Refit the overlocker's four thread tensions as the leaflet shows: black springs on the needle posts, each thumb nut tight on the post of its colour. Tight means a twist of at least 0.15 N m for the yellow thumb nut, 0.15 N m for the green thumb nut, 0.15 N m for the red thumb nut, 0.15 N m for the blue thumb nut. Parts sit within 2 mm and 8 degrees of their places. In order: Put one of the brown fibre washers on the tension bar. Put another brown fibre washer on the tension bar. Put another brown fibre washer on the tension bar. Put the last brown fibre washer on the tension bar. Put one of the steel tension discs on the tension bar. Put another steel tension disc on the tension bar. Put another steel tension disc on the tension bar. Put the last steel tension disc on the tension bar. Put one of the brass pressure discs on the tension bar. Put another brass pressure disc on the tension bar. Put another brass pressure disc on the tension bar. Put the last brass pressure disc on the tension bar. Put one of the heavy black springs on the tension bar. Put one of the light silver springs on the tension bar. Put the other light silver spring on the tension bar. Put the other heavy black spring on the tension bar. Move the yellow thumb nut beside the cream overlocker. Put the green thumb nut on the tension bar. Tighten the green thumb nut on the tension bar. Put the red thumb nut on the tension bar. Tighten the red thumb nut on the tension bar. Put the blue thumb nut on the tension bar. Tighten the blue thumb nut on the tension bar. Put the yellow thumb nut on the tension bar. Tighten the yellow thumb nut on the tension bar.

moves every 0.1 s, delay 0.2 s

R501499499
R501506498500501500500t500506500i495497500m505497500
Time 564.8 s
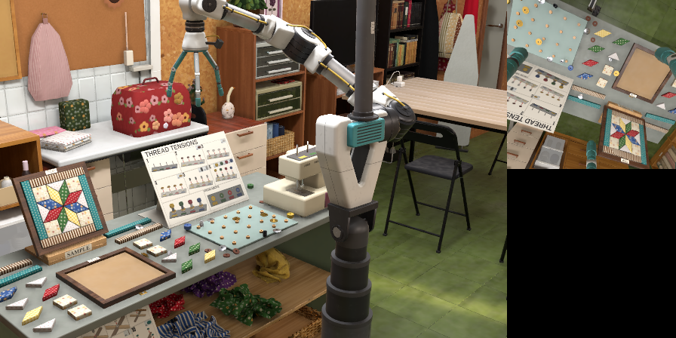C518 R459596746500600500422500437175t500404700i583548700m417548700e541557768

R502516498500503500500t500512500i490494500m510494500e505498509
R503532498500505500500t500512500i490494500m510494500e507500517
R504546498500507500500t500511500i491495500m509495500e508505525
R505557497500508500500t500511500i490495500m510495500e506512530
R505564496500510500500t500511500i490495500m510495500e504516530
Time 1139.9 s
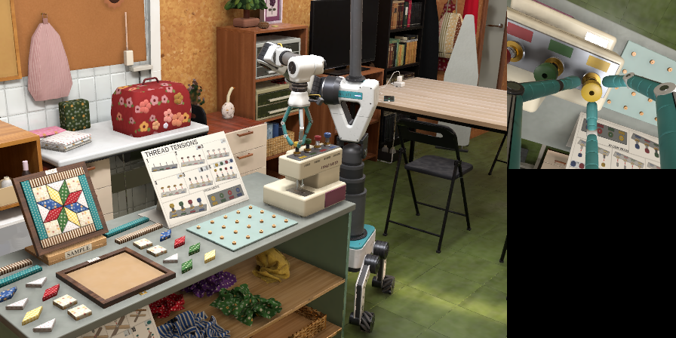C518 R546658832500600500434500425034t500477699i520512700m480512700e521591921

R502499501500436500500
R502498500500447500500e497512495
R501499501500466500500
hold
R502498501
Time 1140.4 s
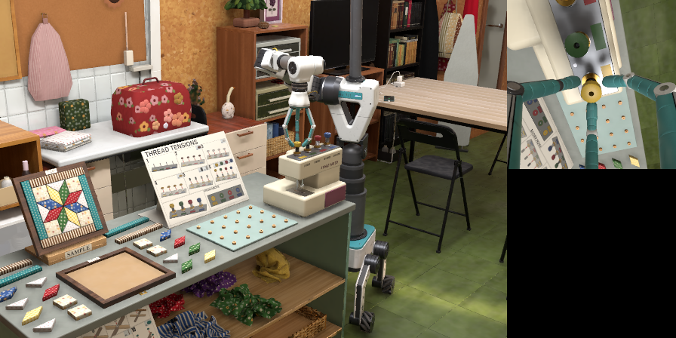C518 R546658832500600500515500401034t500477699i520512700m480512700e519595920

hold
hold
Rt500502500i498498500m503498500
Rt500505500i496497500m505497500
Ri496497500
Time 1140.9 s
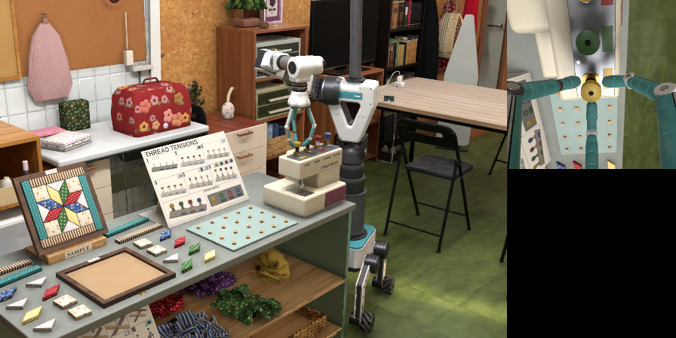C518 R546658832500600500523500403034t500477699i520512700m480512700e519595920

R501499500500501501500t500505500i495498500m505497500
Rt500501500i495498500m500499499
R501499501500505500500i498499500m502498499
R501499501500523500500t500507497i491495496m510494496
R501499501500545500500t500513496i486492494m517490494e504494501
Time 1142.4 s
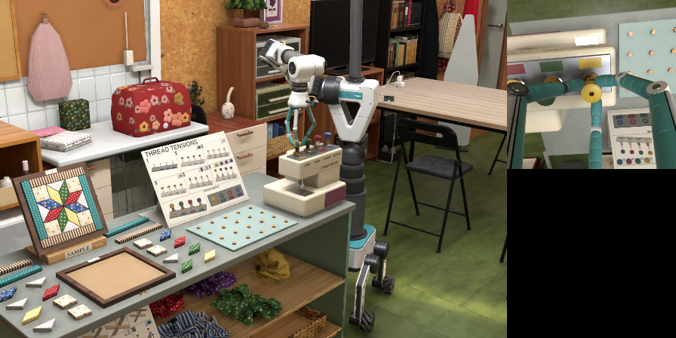C518 R546658831500600500400500499020t500484698i515500698m491516699e526585922

R501498503t500515495i477509493m509470491
R502497503500503500500
hold
hold
hold
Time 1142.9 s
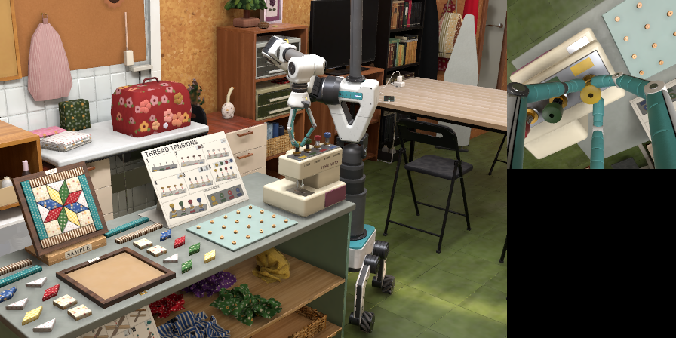C518 R546658831500600500403500523019t500484698i513498697m492516699e527583922

R502497504t500507498i491501498m507489497
Rt500499500i500499500m500500501
Ri501501500m499500500
Rt500498500m497500500
Rt500499500i500503500m496500500
Rt500498500m496500500
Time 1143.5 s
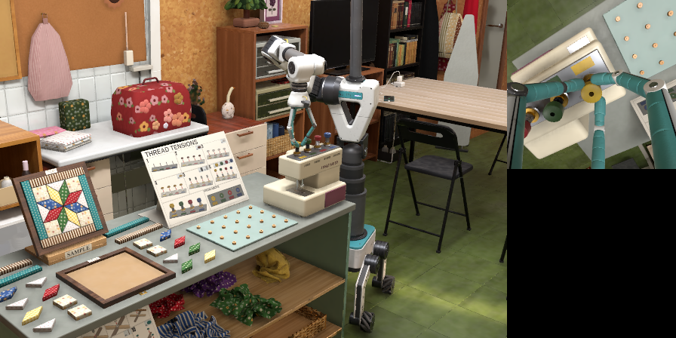C518 R546658831500600500403500523024t500482698i517497698m492518699e527583922

Rt500491500i508511500m489500500
Rt500485501i515517501m484501501
Rt500485501i517522501m483502501
Ri508511501m489501501
Rm494500500
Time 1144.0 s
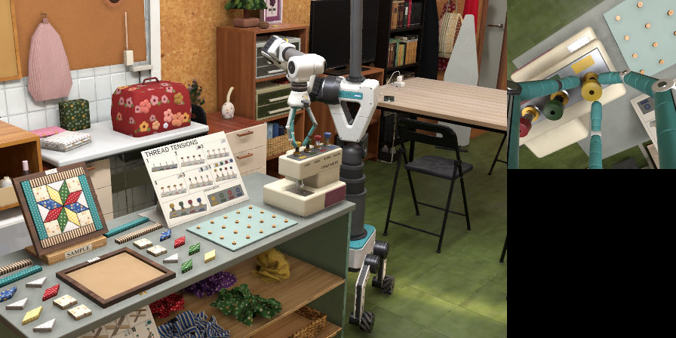C518 R546658832500600500403500523047t500470699i528511699m477518699e527583922

Ri498499500
R501497501
R501494501
R502489501
R502482501
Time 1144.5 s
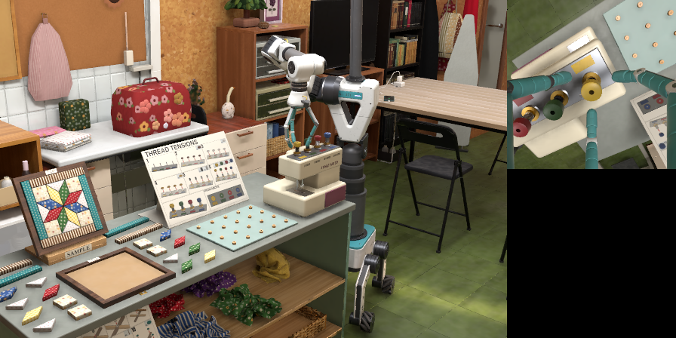C518 R546658832500600500403500523061t500464699i532519699m469519700e527583922

R502473501
R502463501
R501458501e515492497
R502460501
R502469501
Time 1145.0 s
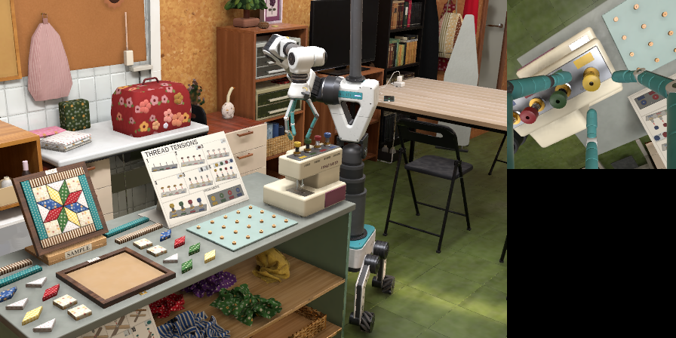C518 R546647832500600500403500523061t500464699i532519699m469519700e530580923

hold
hold
hold
hold
hold
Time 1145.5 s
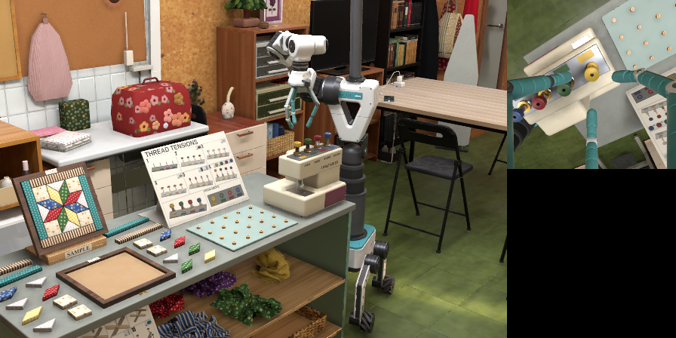C518 R546639832500600500403500523061t500464699i532519699m469519700e533579923

hold
hold
hold
hold
hold
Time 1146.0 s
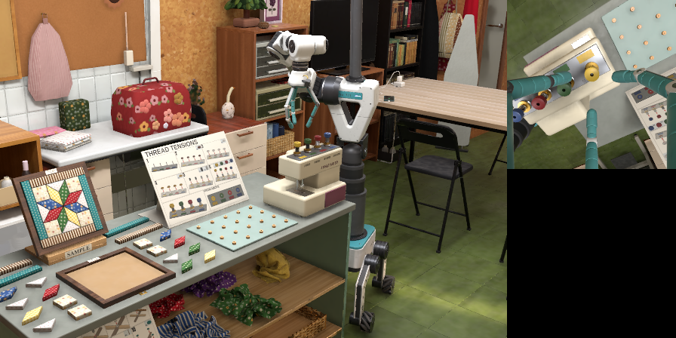C518 R546639832500600500403500523061t500464699i532519699m469519700e533578923

hold
hold
hold
hold
hold
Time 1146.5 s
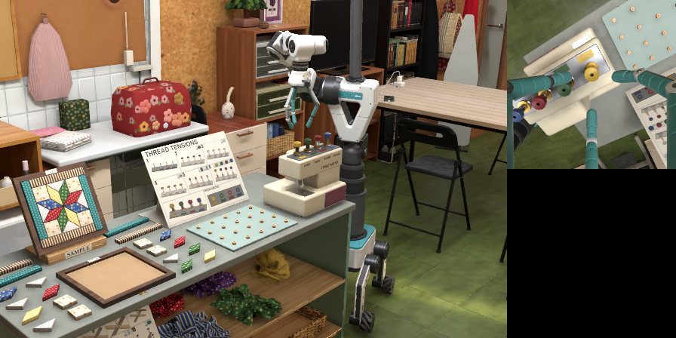C518 R546639832500600500403500523061t500464699i532519699m469519700e533578923

done
